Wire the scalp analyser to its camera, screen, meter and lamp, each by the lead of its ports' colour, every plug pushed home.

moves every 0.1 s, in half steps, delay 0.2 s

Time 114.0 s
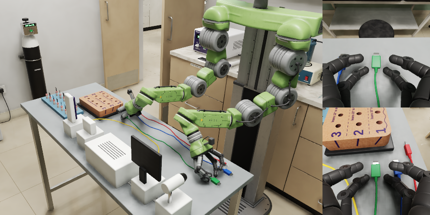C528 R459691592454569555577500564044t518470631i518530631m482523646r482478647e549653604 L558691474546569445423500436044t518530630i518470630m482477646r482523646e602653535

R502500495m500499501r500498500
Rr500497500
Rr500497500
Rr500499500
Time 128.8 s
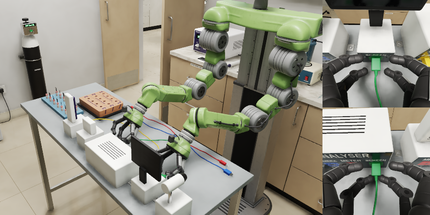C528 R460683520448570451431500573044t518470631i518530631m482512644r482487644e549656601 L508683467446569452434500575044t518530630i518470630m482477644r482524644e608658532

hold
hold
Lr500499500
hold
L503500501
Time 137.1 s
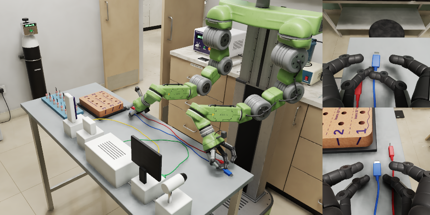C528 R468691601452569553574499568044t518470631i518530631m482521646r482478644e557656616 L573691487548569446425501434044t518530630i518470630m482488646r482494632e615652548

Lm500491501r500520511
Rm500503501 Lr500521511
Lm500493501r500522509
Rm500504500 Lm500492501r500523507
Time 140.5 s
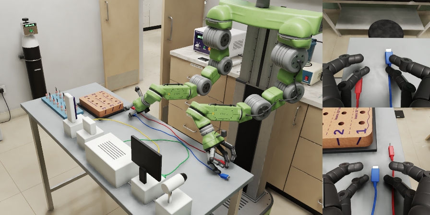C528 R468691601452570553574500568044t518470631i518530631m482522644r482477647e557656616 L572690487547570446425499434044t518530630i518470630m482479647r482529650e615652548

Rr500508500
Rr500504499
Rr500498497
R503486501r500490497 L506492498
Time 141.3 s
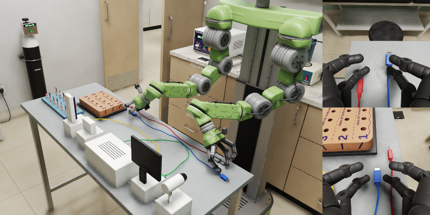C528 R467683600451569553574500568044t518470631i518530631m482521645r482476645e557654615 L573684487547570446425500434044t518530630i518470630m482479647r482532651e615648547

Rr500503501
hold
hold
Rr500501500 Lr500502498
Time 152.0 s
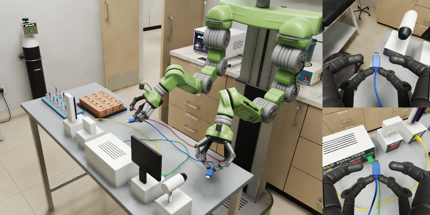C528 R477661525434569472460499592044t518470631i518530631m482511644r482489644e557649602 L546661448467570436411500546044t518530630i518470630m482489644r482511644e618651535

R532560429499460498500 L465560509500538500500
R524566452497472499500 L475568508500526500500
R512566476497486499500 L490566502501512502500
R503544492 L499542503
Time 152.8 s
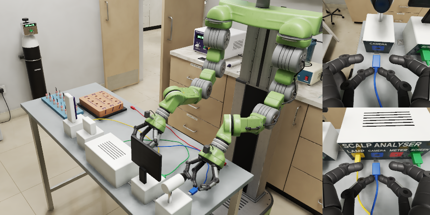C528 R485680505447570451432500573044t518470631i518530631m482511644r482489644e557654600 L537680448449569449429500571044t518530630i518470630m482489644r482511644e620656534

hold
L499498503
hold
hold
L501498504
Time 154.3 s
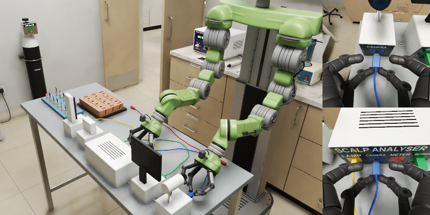C528 R480683502448570451432500573044t518470631i518530631m482511644r482489644e554653596 L533684445448570450431500572044t518530630i518470630m482489644r482511644e617655531

R488500492
hold
hold
R493502494499500503500
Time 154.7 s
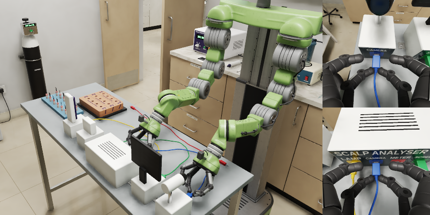C528 R479683501448570452432500573044t518470631i518530631m482511644r482489644e552652595 L532684444448570450430500572044t518530630i518470630m482489644r482511644e616655530

hold
R490502491 L490500491
R485502489 L487500488
R484504487 L483500485
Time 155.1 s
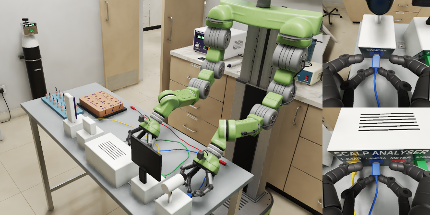C528 R479683501447570452432500573044t518470631i518530631m482511644r482489644e552652595 L532684444449570451430500572044t518530630i518470630m482489644r482511644e615655529

R484504487 L482502486
R482502486 L483502485
R478504483 L480502482
R477504481 L480504482
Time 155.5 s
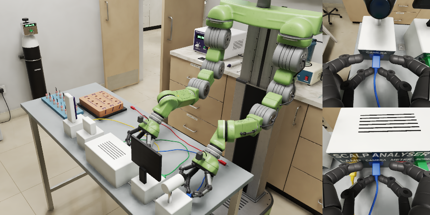C528 R478683500448570452432500573044t518470631i518530631m482511644r482488644e551652593 L531684443449570451430499572044t518530630i518470630m482488644r482511644e614654528

hold
R487502490 L489502489
R496500500 L497500499
R498500501 L500500500
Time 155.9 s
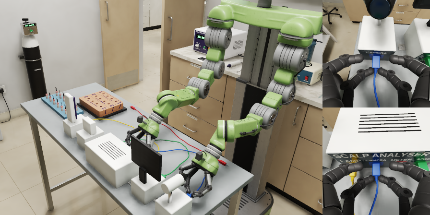C528 R478683500448571452432500573044t518470631i518530631m482511644r482488644e551652593 L531684443449571451430499572044t518530630i518470630m482488644r482511644e614654528

hold
hold
L497500499
Lm500505497r500495497
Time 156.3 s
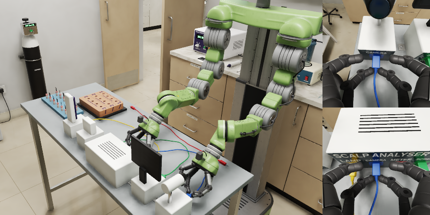C528 R478683500447570451432500573044t518470631i518530631m482511644r482488644e552652594 L531684443448570451430500572044t518530630i518470630m482488644r482511644e615655529

Lm500488499r500512498
Lm500489498r500510497
Lm500488499r500511498
Lm500496502r500504502
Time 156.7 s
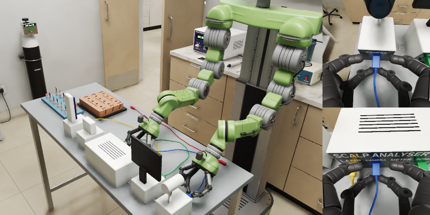C528 R478683500447570451432500573044t518470631i518530631m482511644r482488644e552652594 L531684443448570450430500572044t518530630i518470630m482485643r482515642e615655529

Lm500502503r500499504
Lm500504503r500495503
Lm500504502r500497503
Lm500503501r500498502
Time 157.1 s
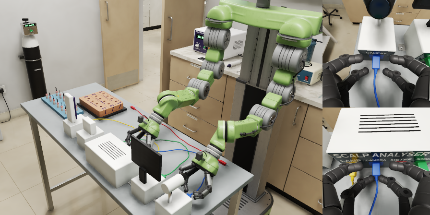C528 R478683500447570451432500573044t518470631i518530631m482511644r482488644e552652595 L531684443448570450431500572044t518530630i518470630m482478645r482521644e615655529

Lm500502501
hold
hold
Rm500512499r500488499
Rm500511498r500490498
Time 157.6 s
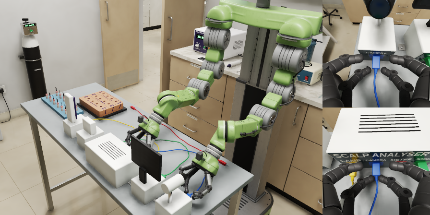C528 R478683500447570451432500573044t518470631i518530631m482511644r482488644e552652595 L531684443448570450431500572044t518530630i518470630m482482647r482518646e615655529

Rm500510497r500490497
Rm500507501r500492501
Rm500500504r500499504
Rm500497504r500504504
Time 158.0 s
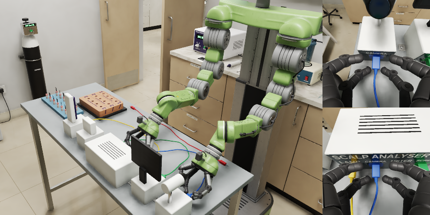C528 R477684499447570451432500573044t518470631i518530631m482521641r482478641e552652594 L531684443448570450431500572044t518530630i518470630m482482647r482518646e615655529

Rm500496503r500505503
hold
hold
R515484522500502500500e511496517 L516482519500498500500e497502499
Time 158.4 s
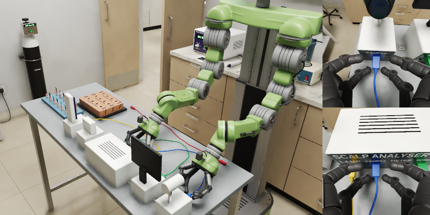C528 R478684500447569451432500573044t518470631i518530631m482519646r482481646e552653595 L531684443448570450431500572044t518530630i518470630m482482647r482518646e615655529

R529468547500506500500 L534468538500494500500
R525464574500518500500 L554466543498482501500
R511472594500532500500 L564474537500470500500
R503478602500538500500 L565478535500464500500
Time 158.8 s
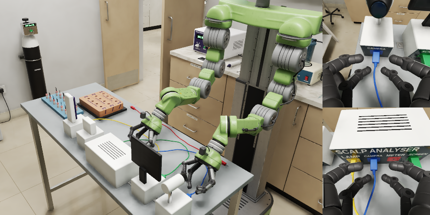C528 R482679508444569455437500577044t518470631i518530631m482518646r482482646e557653601 L537679448451569447426500568044t518530630i518470630m482482647r482518646e620657535

R503484602500540500500 L562484538499462498500
R506488603502538499500 L560488543501462497500
R509490606502538499500 L558490548502464499500
R511490605500538500500 L557490553500466500500
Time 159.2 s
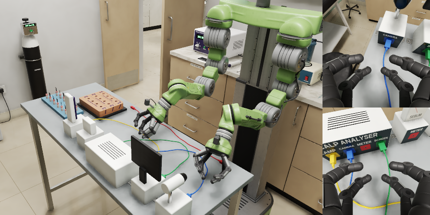C528 R482675530434569471460500591044t518470631i518530631m482518646r482482646e563655611 L551675456467570436411500546044t518530630i518470630m482482647r482518646e626659544

R512492607501538502500 L556492555499464498500
R512494607503538501500 L553494559499464498500
R513496604502538499500 L552496561500464500500
R515496604502540499500 L550498562500462500500
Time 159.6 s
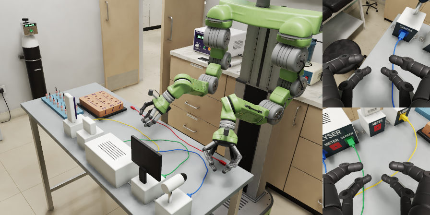C528 R485674553429569489485500599044t518470631i518530631m482518646r482482646e569656621 L563674467484569430403500522044t518530630i518470630m482482647r482518646e633659551

R517498603502540499500 L549500565502462499500
R517500603502542499500 L548500567502460499500
R517500603502546499500 L548500567499456498500
R518500600501550502500 L544502564499454498500
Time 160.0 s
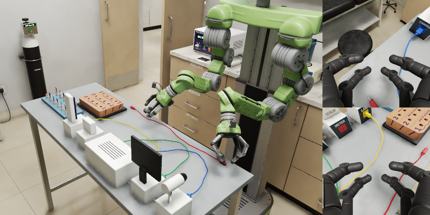C528 R488674575429570509513500599044t518470631i518530631m482518646r482482646e574655629 L574674481503570428400499496044t518530630i518470630m482482647r482518646e638658556

R518502594503552501500 L541502561502452499500
R514502580502552499500 L535504555502452499500
R511502562502546499500 L526504545502454499500
R508502536502530499500 L517502526500470500500
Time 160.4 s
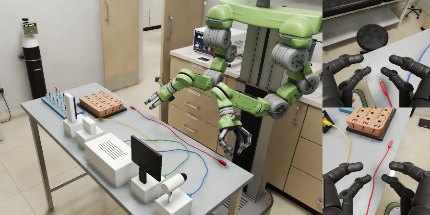C528 R492674595437570534547500588044t518470631i518530631m482518646r482482646e577653632 L583674494526570433407499463044t518530630i518470630m482482647r482518646e637653556

R505502513
L503500501
hold
hold
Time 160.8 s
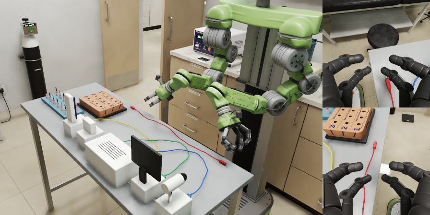C528 R493674600442569542558500581044t518470631i518530631m482518646r482482646e576652631 L586674497535569437413499451044t518530630i518470630m482482647r482518646e636650556

R501498502
hold
L504498500
hold
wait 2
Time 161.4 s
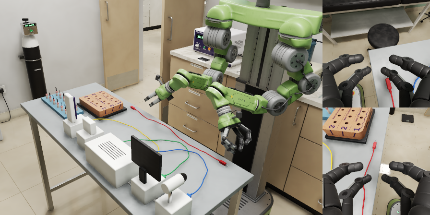C528 R493674600442570542558499581044t518470631i518530631m482518646r482482646e576652631 L586674497535570437413499451044t518530630i518470630m482482647r482518646e636650556

B501496500
B504484500
L499500503 B509469501
L492498507499500498500 B512458502
B513455502
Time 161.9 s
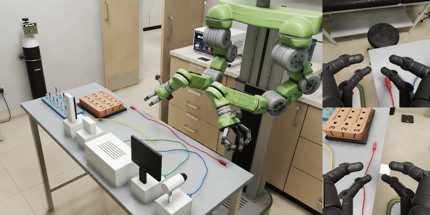C528 R491673602441569543558499581044t518470631i518530631m482518646r482482646e570652635 L584675498534570438413499451044t518530630i518470630m482482647r482518646e630650559

B511461501
B507475500
hold
hold
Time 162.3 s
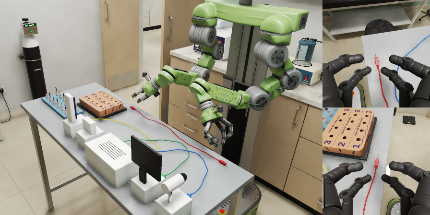C528 R470675613442570542558499581044t518470631i518530631m482518646r482482646e556652643 L564674511536569437413500451044t518530630i518470630m482482647r482518646e616650568

hold
hold
hold
L490498506
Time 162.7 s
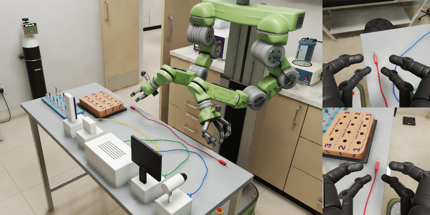C528 R475673611441569542558500581044t518470631i518530631m482518646r482482646e556652643 L568674508535570438413499451044t518530630i518470630m482482647r482518646e616650568

hold
hold
hold
hold
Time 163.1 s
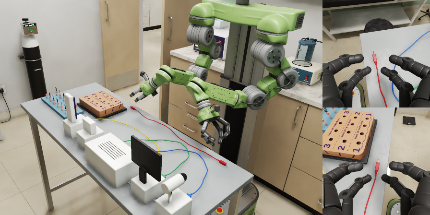C528 R472675612442570542558499581044t518470631i518530631m482518646r482482646e556652643 L566674509536569437413500451044t518530630i518470630m482482647r482518646e616650568

R482520514500518500500 L517520476500482500500
R462544528500534500500 L527542455500466500500
R466556524498532501500 L521556462500468500500
R483556511499520503500 L509558479500480500500
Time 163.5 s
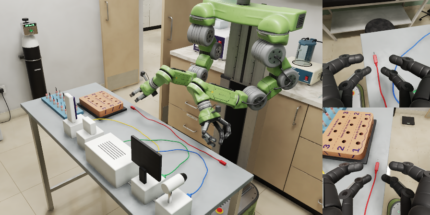C528 R469679615448570549568499573044t518470631i518530631m482518646r482482646e553654639 L570679505543570442420500440044t518530630i518470630m482482647r482518646e613652566

R496548506 L506550493
R503536503 L507538502
R505520502 L505520502
R503506501500500500500
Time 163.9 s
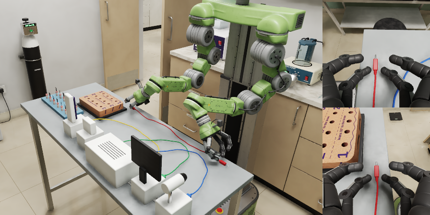C528 R467689617452569554574500567044t518470631i518530631m482518646r482482646e551657638 L571689502548569447426500433044t518530630i518470630m482482647r482518646e611656565

L498500501
hold
hold
hold
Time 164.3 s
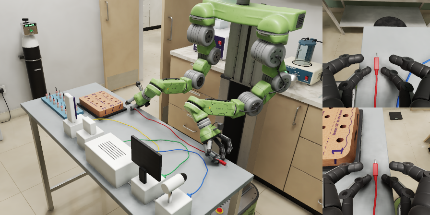C528 R467690617452569554574500567044t518470631i518530631m482518646r482482646e551657638 L571691502548569446426500433044t518530630i518470630m482482647r482518646e611657565

L501498504
L500496504500498500500
hold
L500498500
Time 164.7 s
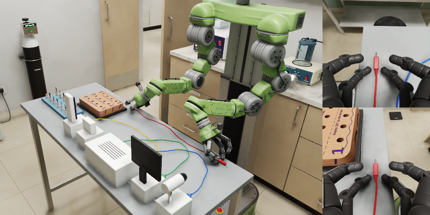C528 R467690617452569554574500567044t518470631i518530631m482518646r482482646e551657638 L571691502548570447426500433044t518530630i518470630m482482647r482518646e611657565

hold
hold
Lm500509500r500491500
Lm500522490r500478490
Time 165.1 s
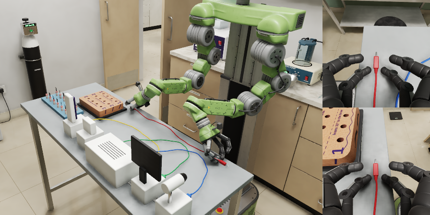C528 R467690617452569554574500567044t518470631i518530631m482518646r482482646e551657638 L571690502548570447426500433044t518530630i518470630m482482647r482518646e611657565

Lm500522490r500478490
Lm500516491r500484491
Lm500521488r500479488
hold
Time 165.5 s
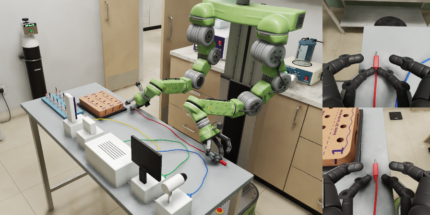C528 R467690617452569554574500567044t518470631i518530631m482518646r482482646e551657638 L571690502548570447426500433044t518530630i518470630m482492644r482508644e611657565

hold
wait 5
L500500500
hold
hold
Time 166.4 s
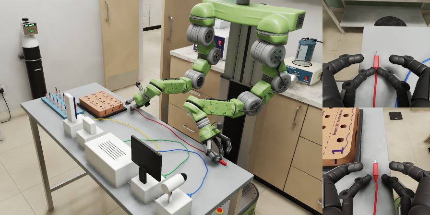C528 R467690617452569554574500567044t518470631i518530631m482518646r482482646e551657638 L571690502548570447426500433044t518530630i518470630m482492644r482508644e611657565

hold
Rm500481494r500518494
Rm500478490r500522490
Rm500479490r500521490
Rm500480488r500520488
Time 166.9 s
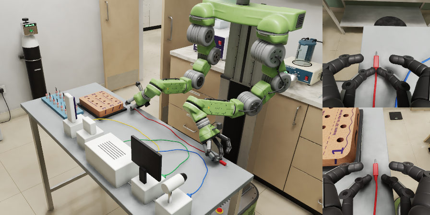C528 R467690617452569554574500567044t518471631i518530631m482509644r482490644e551657638 L571691502548570447426500433044t518530630i518470630m482492644r482508644e611657565

hold
hold
hold
hold
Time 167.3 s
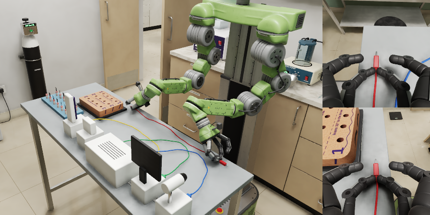C528 R467690617452569554574500567044t518470631i518530631m482508643r482491643e551657638 L571691502548570447426500433044t518530630i518470630m482492644r482508644e611657565

hold
R502466495 L495466504
R503434490500498500500 L486432508500502500500
R494412485500488500500 L472410506500516500500
R484408481500474500500 L458406503500530500500
